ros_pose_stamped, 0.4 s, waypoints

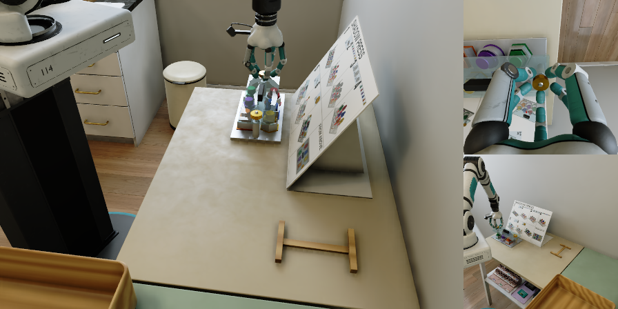R 382 497 871, 0 0 -100, 58 82 0, 36, tips 0 -26 147, 25 -8 146, 15 21 147, -16 21 146, -24 -8 147. Base. Camera 834 -488 1418, -39 68 -62, 87 49 -1
pose: {position: {x: 0.3817, y: 0.4974, z: 0.8705}, orientation: {x: -0.302, y: -0.953, z: -0.002, w: 0.000}}
gripper: {position: 0.0363}
thumb: {thumb_x: 0.0000, thumb_y: -0.0262, thumb_z: 0.1466}
index: {index_x: 0.0249, index_y: -0.0083, index_z: 0.1460}
middle: {middle_x: 0.0153, middle_y: 0.0214, middle_z: 0.1468}
ring: {ring_x: -0.0155, ring_y: 0.0207, ring_z: 0.1465}
little: {little_x: -0.0244, little_y: -0.0079, little_z: 0.1467}
base: {forward: 0.0000, left: 0.0000, turn_left: 0.000}

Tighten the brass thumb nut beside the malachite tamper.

pose: {position: {x: 0.3817, y: 0.4974, z: 0.8699}, orientation: {x: 0.101, y: -0.995, z: 0.001, w: -0.002}}
gripper: {position: 0.0368}
thumb: {thumb_x: 0.0000, thumb_y: -0.0265, thumb_z: 0.1464}
index: {index_x: 0.0251, index_y: -0.0081, index_z: 0.1461}
middle: {middle_x: 0.0154, middle_y: 0.0214, middle_z: 0.1467}
ring: {ring_x: -0.0161, ring_y: 0.0213, ring_z: 0.1463}
little: {little_x: -0.0253, little_y: -0.0078, little_z: 0.1468}
base: {forward: 0.0000, left: -0.0001, turn_left: 0.000}
